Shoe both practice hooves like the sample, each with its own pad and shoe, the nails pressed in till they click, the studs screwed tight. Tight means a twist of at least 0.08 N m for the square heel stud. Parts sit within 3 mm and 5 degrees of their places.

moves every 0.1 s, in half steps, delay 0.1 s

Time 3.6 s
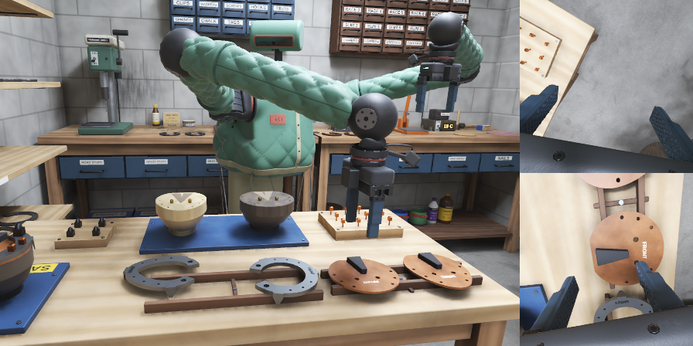C514 R554573418499600500521500402070e454485492 L624519513500600500590500543110e692482619

R517512493
R504502499498504501500
R498496501
hold
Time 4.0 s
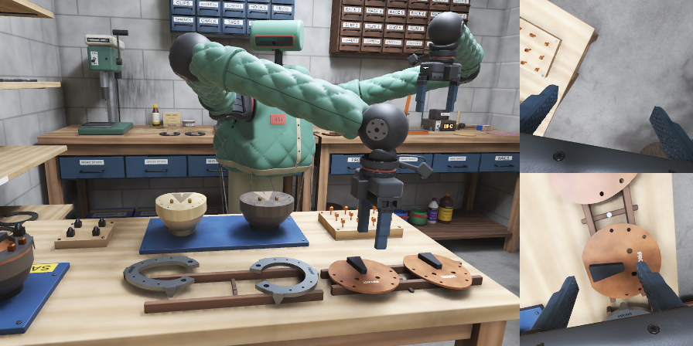C514 R556575417499600500514500401070e457486491 L624519514500600500590500543110e692482619

hold
hold
R499496502
R497494505
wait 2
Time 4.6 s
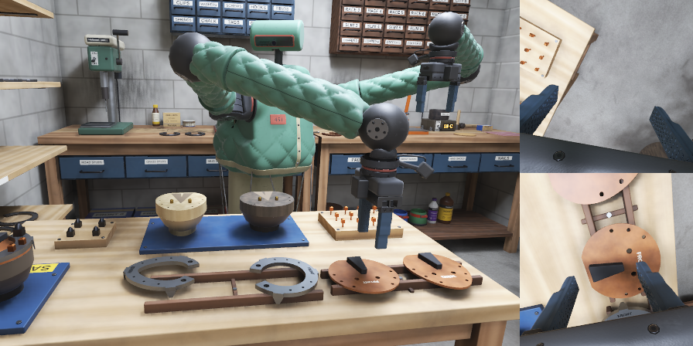C514 R556575417499600500514500401070e456486491 L624519514500600500590500543110e692482619

hold
R490514501
R480532502500498500500
R476548503
